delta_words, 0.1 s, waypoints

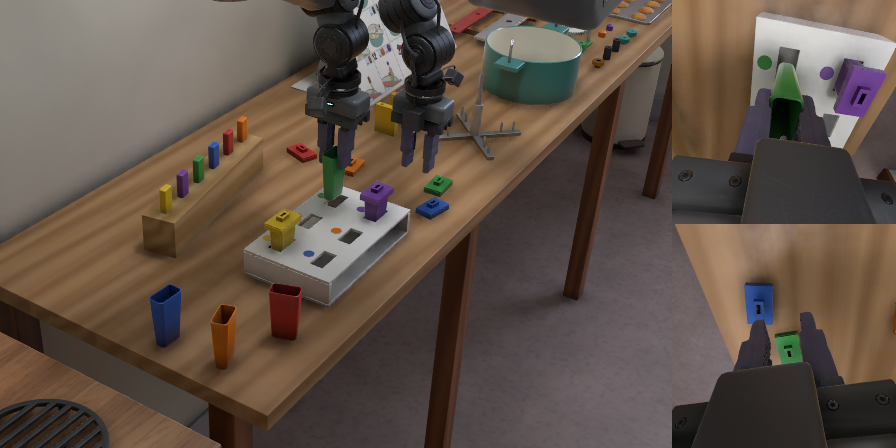R 178 875 1610, 0 100 0, -87 0 50, 30. L 32 832 1535, -1 100 0, 84 1 -54, 25. Base. Camera 969, 2 53 85, 100 -4 0

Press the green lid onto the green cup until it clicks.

R right 13 down 7 away 23 cw 2 L right 5 down 1 away 4 tipaway 0 close 2
